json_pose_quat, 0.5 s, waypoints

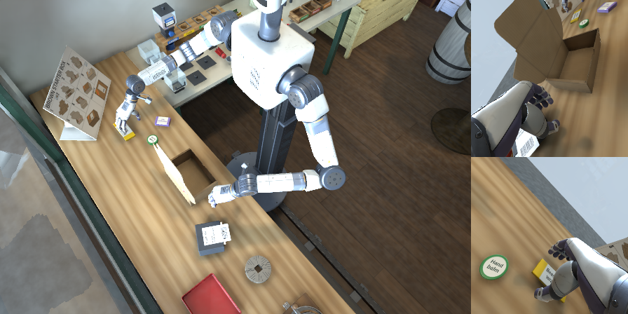R 529 -422 895, 1 1 -100, 98 22 1, 80, tips 15 -1 124, 21 94 125, 4 94 126, -13 95 122, -28 96 107. L 429 200 928, 1 0 -100, -70 71 0, 36, tips 15 -21 124, 21 -72 125, 4 -73 126, -13 -73 121, -28 -75 109. Base. Camera 759 661 2244, -33 -39 -86, -77 63 2
{"right": {"position": [0.529, -0.422, 0.895], "rotation": [0.001, 0.625, 0.781, 0.005], "gripper": 0.080, "thumb": [0.015, -0.001, 0.124], "index": [0.021, 0.094, 0.125], "middle": [0.004, 0.094, 0.126], "ring": [-0.013, 0.095, 0.122], "little": [-0.028, 0.096, 0.107]}, "left": {"position": [0.429, 0.200, 0.928], "rotation": [0.003, -0.380, 0.925, -0.001], "gripper": 0.036, "thumb": [0.015, -0.021, 0.124], "index": [0.021, -0.072, 0.125], "middle": [0.004, -0.073, 0.126], "ring": [-0.013, -0.073, 0.121], "little": [-0.028, -0.075, 0.109]}, "base": [0.000, 0.000, 0.000]}

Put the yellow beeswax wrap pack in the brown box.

{"right": {"position": [0.559, -0.478, 0.847], "rotation": [0.005, 0.688, 0.726, 0.005], "middle": [0.004, 0.095, 0.126], "little": [-0.027, 0.096, 0.107]}, "left": {"position": [0.429, 0.201, 0.928], "gripper": 0.037, "thumb": [0.016, -0.022, 0.124], "index": [0.021, -0.073, 0.125], "middle": [0.004, -0.073, 0.125], "little": [-0.028, -0.074, 0.109]}}
